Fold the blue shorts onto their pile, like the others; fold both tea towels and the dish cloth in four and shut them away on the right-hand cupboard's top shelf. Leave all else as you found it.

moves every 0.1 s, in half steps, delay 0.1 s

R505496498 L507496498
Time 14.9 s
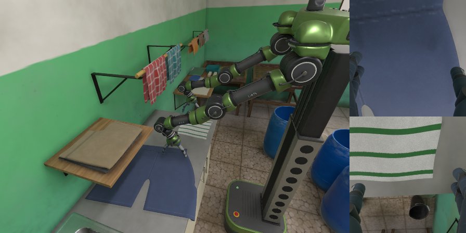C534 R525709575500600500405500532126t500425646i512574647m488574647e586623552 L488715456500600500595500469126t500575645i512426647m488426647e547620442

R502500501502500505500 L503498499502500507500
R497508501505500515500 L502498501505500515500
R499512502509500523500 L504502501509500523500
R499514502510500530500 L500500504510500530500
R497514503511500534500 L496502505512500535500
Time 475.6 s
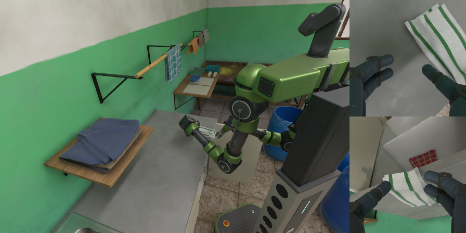C534 R576721509461586533429494430050t500466645i512533647m488533647e663691448 L521715509490588546591489541043t500530646i512471647m488471647e565691413

R516502504486514531500t500498500i500502500m500502500 L526492471502526535500t500501500i500499500m500499500
R514504503486514531500 L526494471502524535500
R514504503486514531500t500498500i500502500m500502500 L525494473504524536500i500499500m500499500
R513506505484514530500 L525494473504526536500
R512506507484514530500t500498500i500502500m500502500 L528496472504526536500t500501500i500499500m500499500
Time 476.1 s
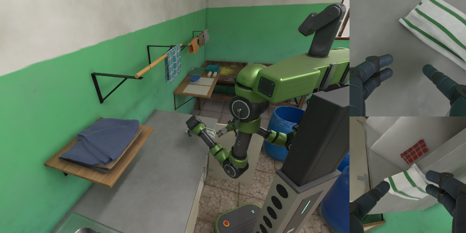C534 R578722510446579529426472439053t500464645i512535647m488535647e671692445 L525714504478584550596511524044t500531646i512470647m488470647e571692406

R511508506483514532500 L528496472502526535500
R509508505485514533500t500498500i500502500m500502500 L527496474502524533500i500499500m500499500
R509508505486516531500 L527498474502526533500
R509508505486516531500t500498500i500502500m500502500 L529500475504526536500t500501500i500499500m500499500
R507510505486514531500 L529500475504526536500
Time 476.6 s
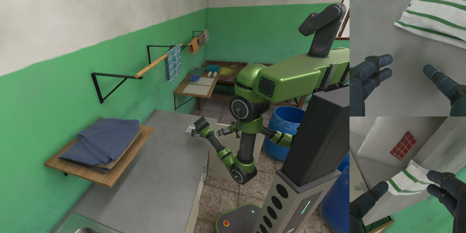C534 R580724512430566527430446453058t500462645i512537647m488537647e677692442 L531713498467574558592538505046t500532646i512469647m488469647e578691396

R506510507486514531500i500502500m500502500 L529500475504524536500i500499500m500499500
R506510507486514531500t500499500 L529500475502524533500
R506510507484514530500t500498500i500502500m500502500 L528500476502524533500t500501500i500499500m500499500
R506510507484514530500 L528500476502524533500
R504512506485514528500t500498500i500502500m500502500 L528502476504524534500i500499500m500499500
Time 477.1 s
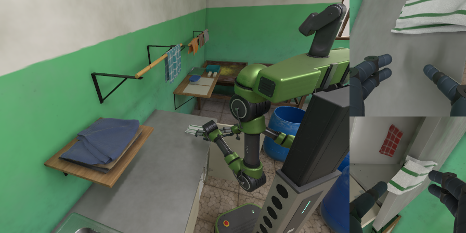C534 R580725513419552529441426467062t500460645i512539647m488539647e682692438 L537713493460563567579561489048t500533646i512468647m488468647e583689383

R502512505487514529500 L528502476502524533500
R502512505487514529500t500498500i500502500m500502500 L527502478502524533500t500501500i500499500m500499500
R502512505487514529500t500499500 L529502479502524533500
R504512506487512529500t500498500i500502500m500502500 L529504479503524531500i500499500m500499500
R502512505487512527500t500499500 L527504478503522531500
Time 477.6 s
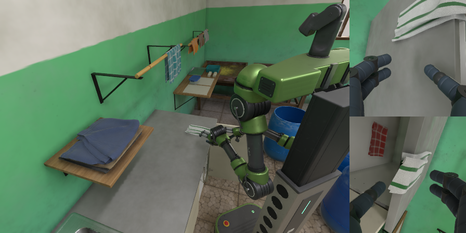C534 R581728515413536533456412481066t500458645i512541646m488541647e684691435 L543713489459551576558579478050t500534646i512467647m488467647e584684370

R502510505487512527500t500498500i500502500m500502500 L525502480503522531500t500501500i500499500
R502510505487512527500t500499500 L525502480503522531500
R502510507487512527500t500498500 L524502481504522529500i500499500m500499500
R502512507486512525500t500499500i500501500m500501500 L524502481502520529500
R502510507486512525500t500498500i500502500m500502500 L524502481503520527500
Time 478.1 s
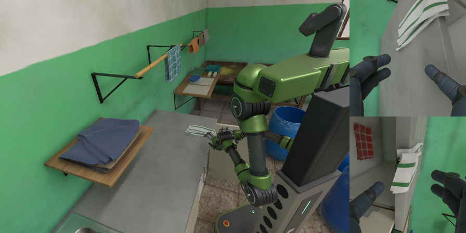C534 R581730516410522537473404492069t500456645i512543646m488543647e685691432 L548713485461541583536589472051t500535646i512467647m488467647e581679359

R500510504489512524500t500499500 L523502483503520527500
R500510504490510522500i500501500m500501500 L521502484503518525500
R501506503494508517500 L515502489502512518500
hold
L503500497
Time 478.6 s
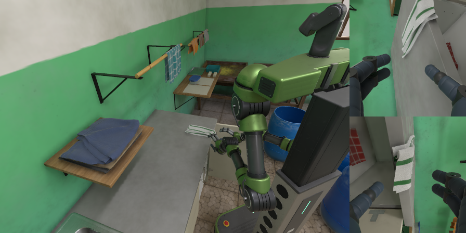C534 R581732518411509544491400504072t500455645i512544646m488544647e686691432 L553714482467532589512595471052t500535646i512466647m488466647e575675351

hold
hold
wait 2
R498500499 L498500499
L496502500
R498500499
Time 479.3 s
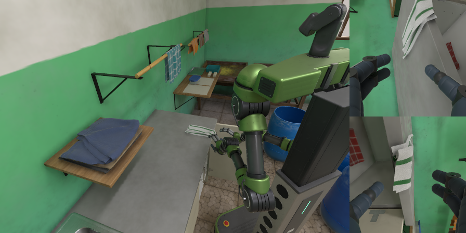C534 R581732518411508545493400504072t500455645i512544646m488544647e686691432 L553714481467531589510595471052t500535646i512466647m488466647e574674351

hold
hold
R486502508500496500500t500498500i500502500m500502500
R473506515500492500500t500496500i500503500m500504500
R460508521t500497500
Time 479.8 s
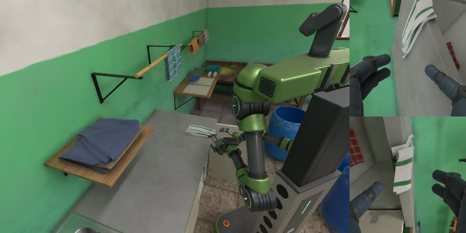C534 R579732519410508543493400504073t500454645i512545647m488545647e685691432 L553714481467531589511595471052t500535646i512466647m488466647e575674351

R453508523m500502500
R450506524
R450502524
R455498522
R466496517t500502500i500498500m500498500
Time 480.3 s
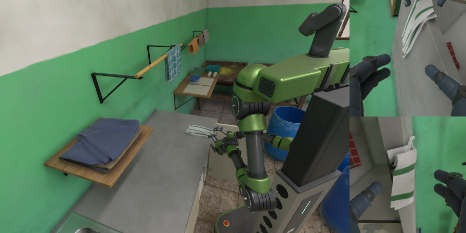C534 R569734524409508541493400504078t500452645i512547647m488547647e678692441 L553714482467531589511595471052t500535646i512466647m488466647e575674351

R482494508t500506500i500496500m500496500
R498492499t500503500m500497500
R512490496t500501500i500499500m500499500
R518486492t500508500i500494500m500494500
R517486494t500504500i500497500m500497500
